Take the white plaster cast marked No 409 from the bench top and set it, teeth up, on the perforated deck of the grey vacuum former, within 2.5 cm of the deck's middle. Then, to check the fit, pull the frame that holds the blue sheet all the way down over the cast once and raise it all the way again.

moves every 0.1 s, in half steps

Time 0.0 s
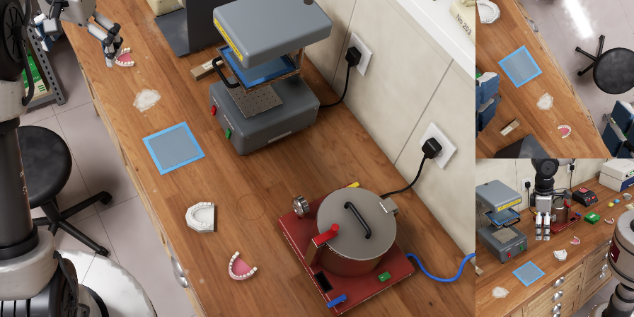C558 R429689431500600500405500530120e431600353

R500500500500500500471
R503510494496494497500
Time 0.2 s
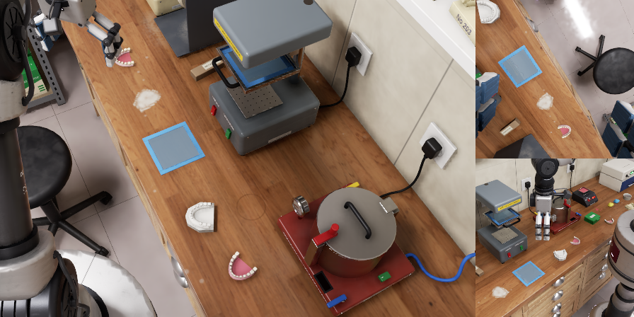C558 R429689431500600500404500529118e431600353

R510526485490486494500
R520548473482476487500
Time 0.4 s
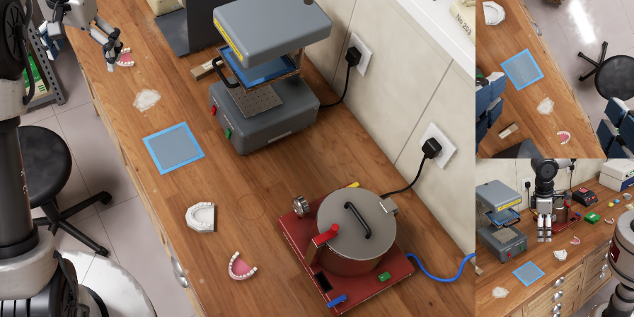C558 R431693429503600496403504523105e431601354

R526562465477468483500
R531570460475462479500
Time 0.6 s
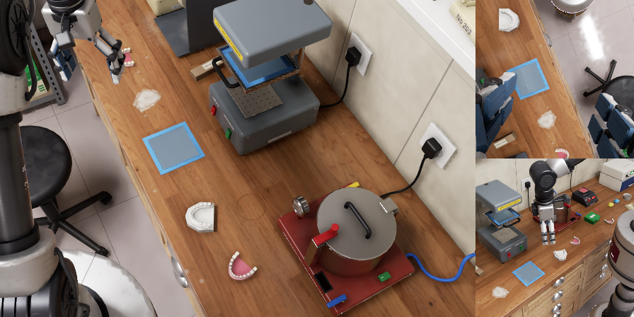C558 R433700425510599488401512511091e430603357

R532572458473460480500
R532576455471458480500
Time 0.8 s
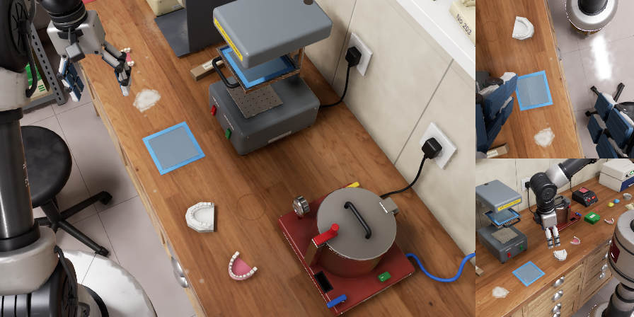C558 R437707421520596481402519494091e429606360

R533574457472458479500
R532574458472458479500
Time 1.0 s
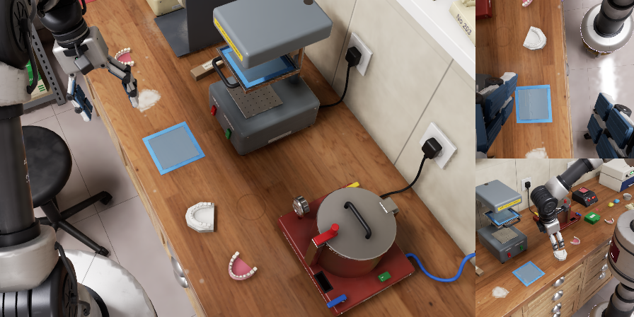C558 R440715417530592475406525478091e428609364

R532574458473460480500
R532574458472460479500
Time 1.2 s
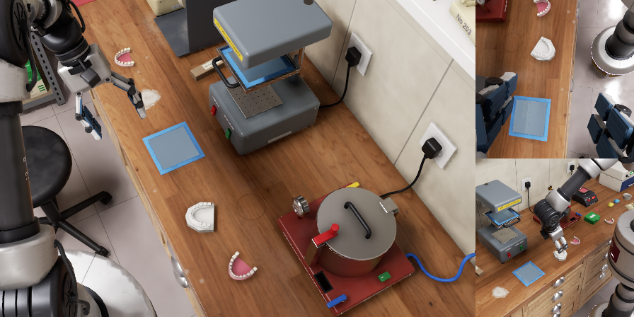C558 R444723412540587471412528462091e426613368

R533572459472460479500
R532574458472458479500
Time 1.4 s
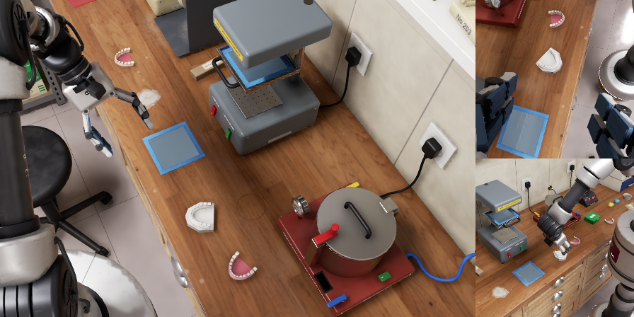C558 R447730408551580470421530446091e423617371

R532574458473458480500
R532572458473460480500
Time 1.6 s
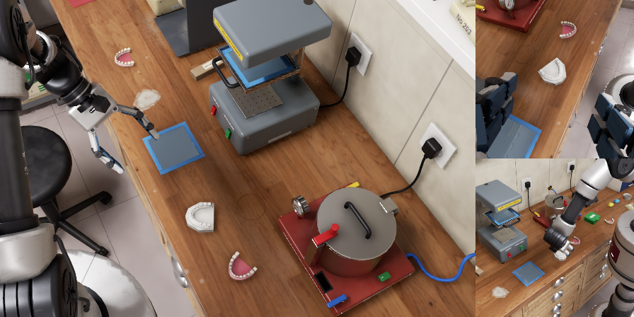C558 R451738404561573471432530433091e420622375

R533572459473460480500
R533574459472458479500
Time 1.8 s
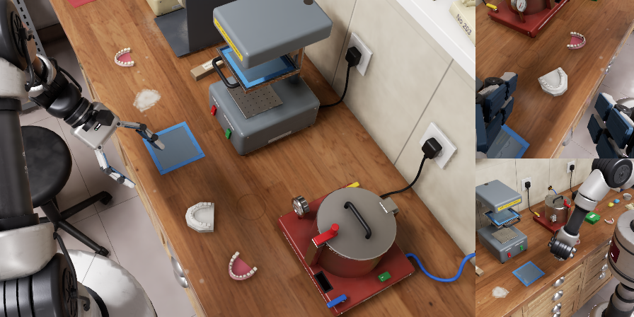C558 R454746399571566473445527421091e417629379

R531572460472460479500
R531572460473460480500
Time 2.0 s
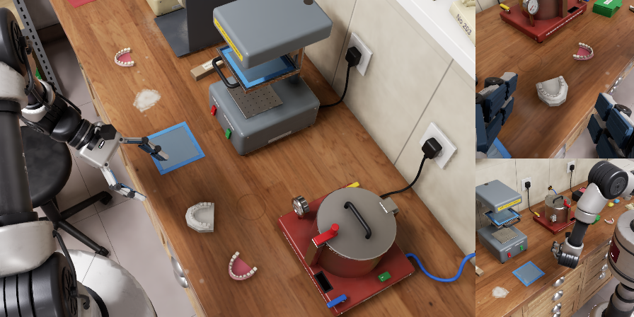C558 R457753395579557478459522412091e414637382

R532572462472458481500
R536574466472458481500
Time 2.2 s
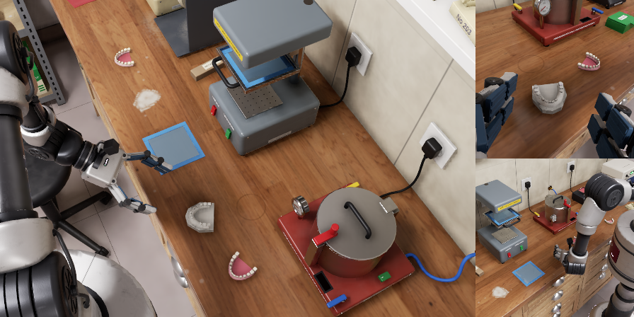C558 R461761392585550485474514404091e411646385

R538570477473460480500
R536562487477466483500
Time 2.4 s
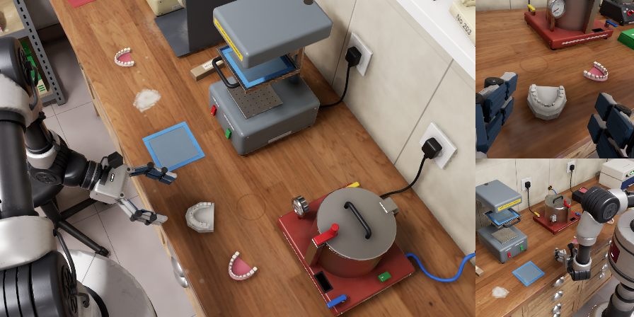C558 R465768390590542492489507401091e409656388

R531550494482472487500
R522532499489482492500
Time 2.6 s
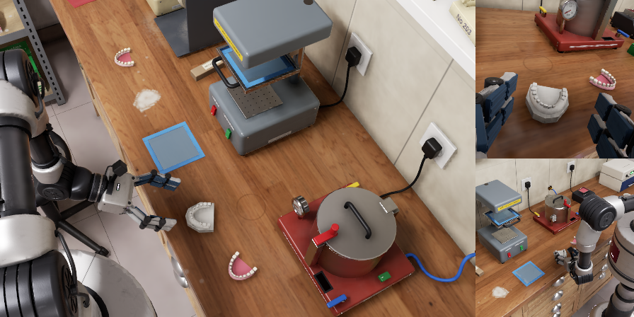C558 R467772389592539497496502400091e409664389

R511514499
R503502501500498500500
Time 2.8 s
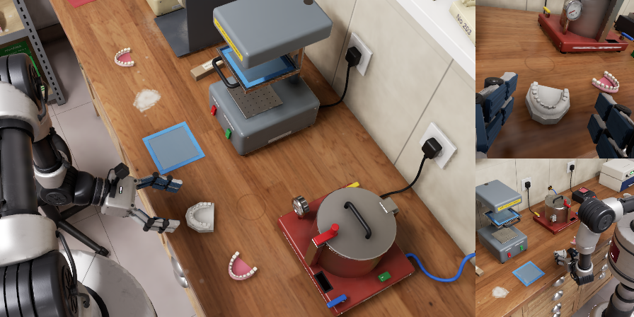C558 R469773389593538499499500400091e409667389

hold
hold
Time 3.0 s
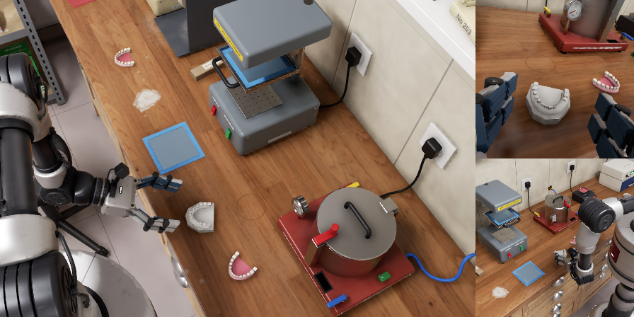C558 R469773389593538500500500400091e409667389

R510508501
R523518501
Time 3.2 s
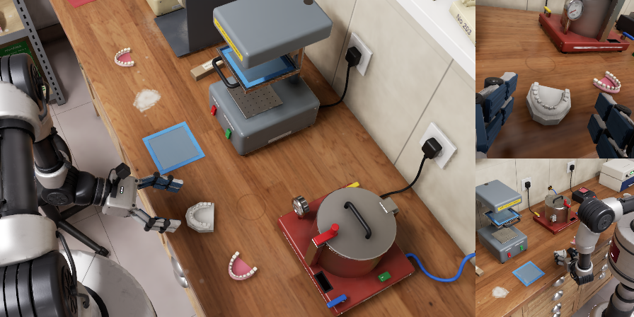C558 R469774389593538500500500400091e410667389

R539530501
R551538502
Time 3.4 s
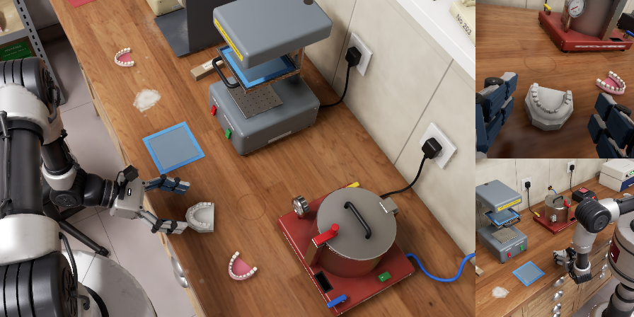C558 R474778390593538499499500400091e413670391

R549540503
R539536501
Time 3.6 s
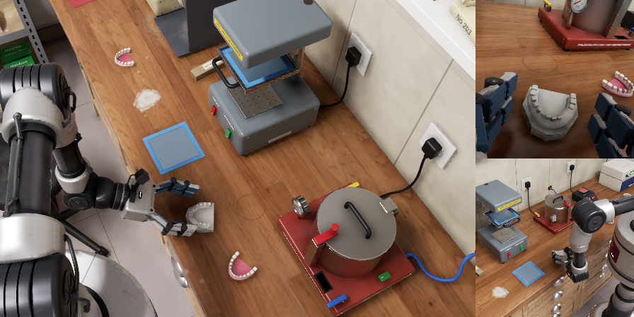C558 R479782390593538499499500400091e419674392

R525526500
R513516500
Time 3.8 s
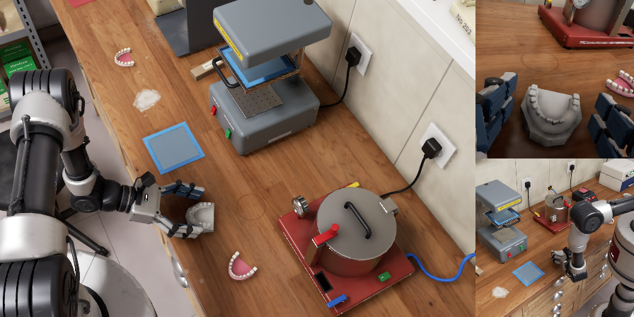C558 R482784390593538499499500400091e422677392

R504508500
hold
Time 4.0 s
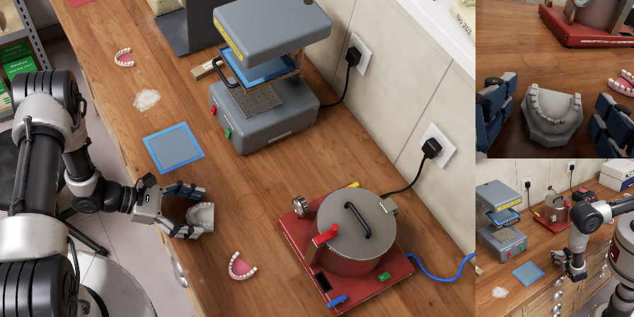C558 R482785390593538500500500400091e422678392

hold
R500500500500500500472
hold
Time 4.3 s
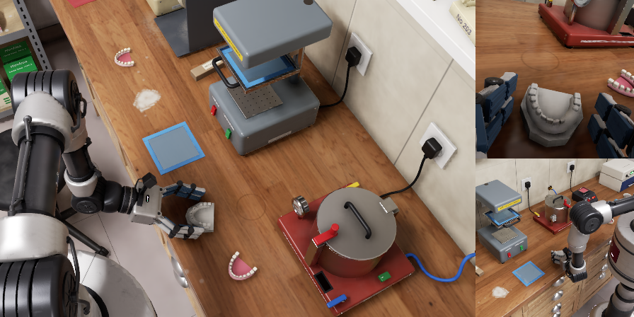C558 R482785390593538500500500400090e422678392

hold
hold
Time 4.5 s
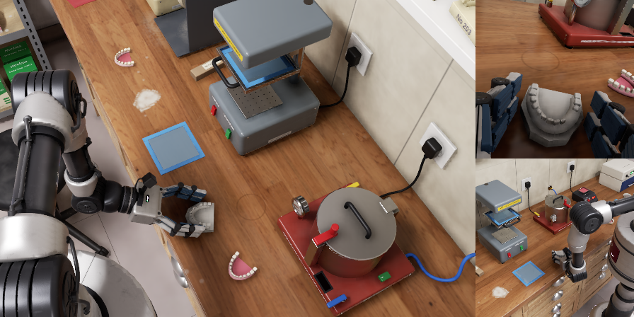C558 R482785390593538500500500400078e422678392

hold
hold
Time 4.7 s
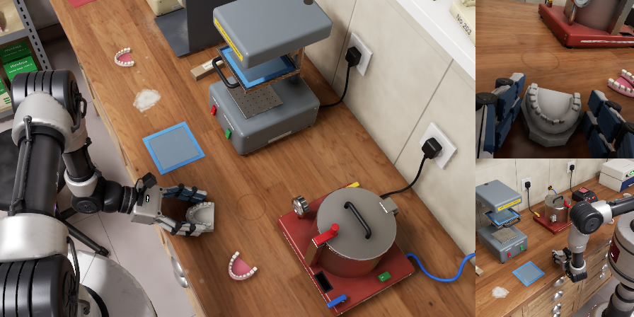C558 R482785390593538500500500400075e422678392

hold
hold
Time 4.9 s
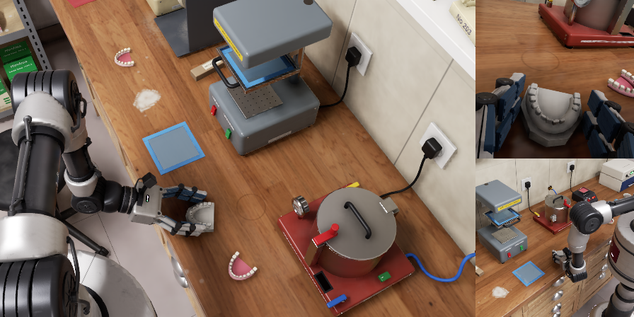C558 R482785390593538500500500400075e422678392

R501488502500498500500
R501474506
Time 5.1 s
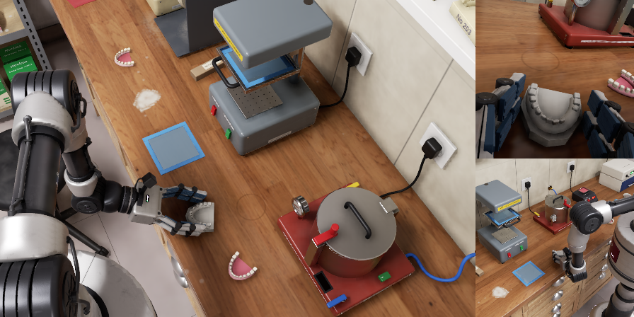C558 R482784390593538500500500400075e422678392

R506454524500494500500
R511440544499490498500
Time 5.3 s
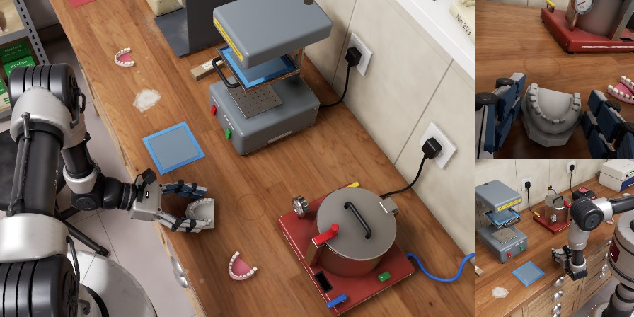C558 R482780392592538502502500400075e423673392

R515428569499484498500
R518426583500480500500
